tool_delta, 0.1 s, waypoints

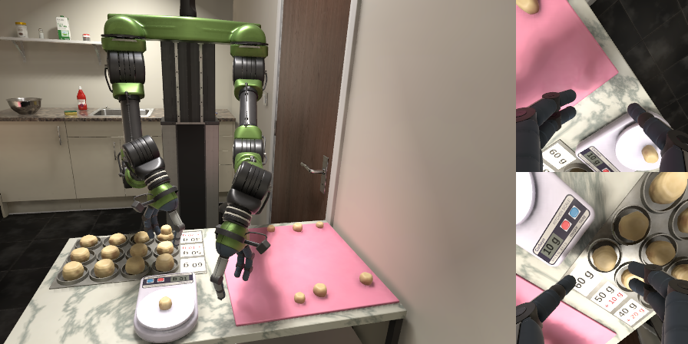R -236 456 779, 0 100 1, -84 -1 54, 65, tips 0 -42 146, 12 40 147, -12 41 147. L -40 475 618, 0 100 0, -50 -1 -87, 64, tips 0 41 146, 12 -40 147, -12 -40 147. Base. Camera 563, 1 32 95, 100 -4 0

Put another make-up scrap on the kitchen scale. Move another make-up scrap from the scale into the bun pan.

R588400499501501500499t500500500i500500500m500500500 L584419501501500504501t500500500m500500500 B500500500
